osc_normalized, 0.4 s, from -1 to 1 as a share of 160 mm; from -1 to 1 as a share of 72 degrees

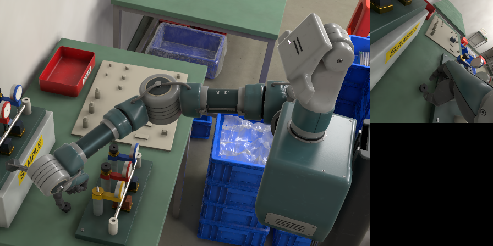R 581 43 53, 1 1 -100, 2 -100 -1, 20, tips 15 22 124, 16 71 126, 6 43 68, -10 42 59, -22 41 53. Base. Camera 115 884 1183, 16 -73 -67, -95 -29 10

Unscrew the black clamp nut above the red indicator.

[0.001, 0.001, 0.288, 0.000, 0.005, -0.497, 0.58, 0.000, 0.000, 0.000, 0.000, 0.000, 0.000, 0.000, 0.006, 0.020, 0.001, -0.001, 0.023, 0.000, -0.003, 0.018, 0.000, 0.000, 0.000]
